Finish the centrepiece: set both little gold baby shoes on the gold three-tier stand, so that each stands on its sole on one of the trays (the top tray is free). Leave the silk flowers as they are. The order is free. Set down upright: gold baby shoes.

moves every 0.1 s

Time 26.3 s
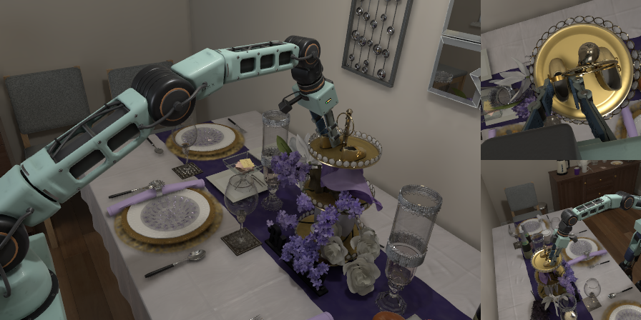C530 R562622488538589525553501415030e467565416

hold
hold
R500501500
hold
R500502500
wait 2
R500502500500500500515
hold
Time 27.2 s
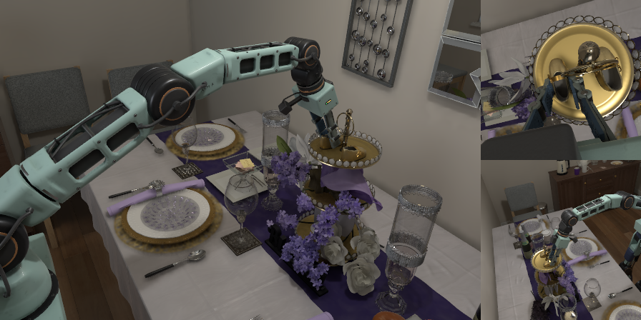C530 R562622488538589525553501415030e467564416

hold
hold
hold
hold
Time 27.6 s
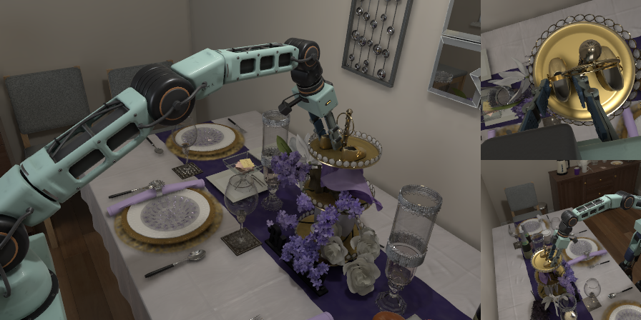C530 R562623489538589525553501415045e467564416

R498493497
R493481494
R485470490500500500506
R476466486
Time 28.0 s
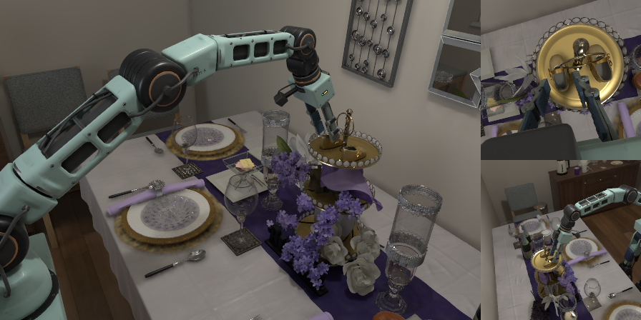C530 R557614485538589525553501416049e464556413

R470470482499500501518
R464477478498500501500
R463484477498500502518
R466488479
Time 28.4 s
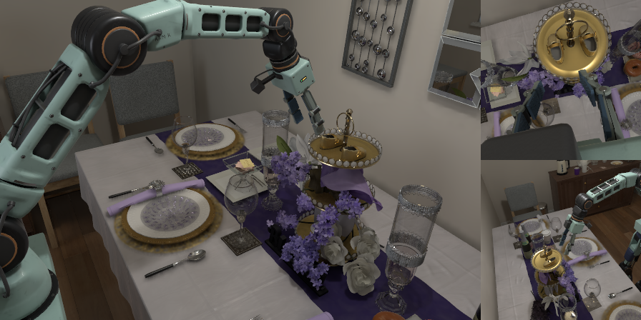C530 R542604476537590524553500415074e451537404

R473491483498501502511
R479493487
R486496492
R494499496
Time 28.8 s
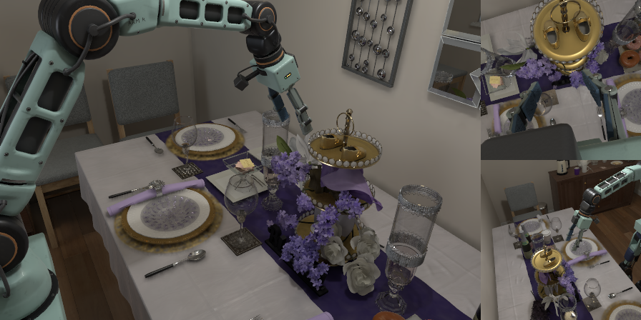C530 R535602471537590522553500415081e443530398

hold
hold
hold
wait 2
R500499500
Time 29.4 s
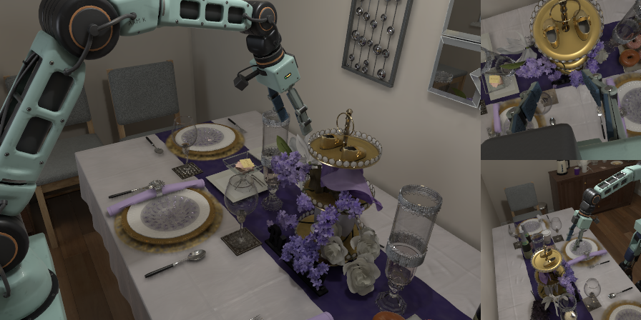C530 R534602471536591522553500415081e443530398

hold
hold
hold
hold
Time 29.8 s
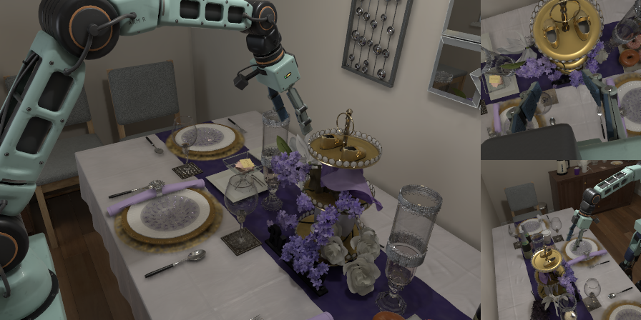C530 R534602471536591522553500415081e443530398

hold
hold
hold
hold
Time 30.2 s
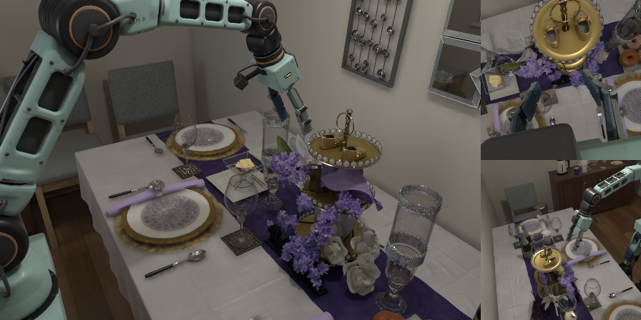C530 R534602471536591522553500415081e443530398

done
